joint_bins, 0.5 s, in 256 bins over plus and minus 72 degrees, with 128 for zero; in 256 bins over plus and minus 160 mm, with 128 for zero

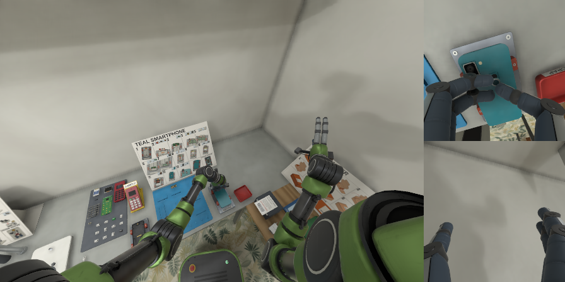R joints 41 0 138 1 -75 -19, 500 -539 1274, 87 -46 20, -3 34 94, 126, tips 0 -75 146, 12 74 147, -12 74 147. L joints -30 19 64 44 -67 104, 505 -116 806, 0 -9 -100, -7 -99 9, 1, tips 0 10 130, 12 -10 131, -12 -6 130. Torso joints 701. Base. Camera 112 -12 1707, 67 -9 -73, -13 -99 0

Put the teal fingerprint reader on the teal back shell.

128 128 128 128 128 128 255 128 128 128 128 128 128 128 128 128 128 129 122 130 131 124 0 128 128 128 128 129 128 128 128 128 128 128 128 128
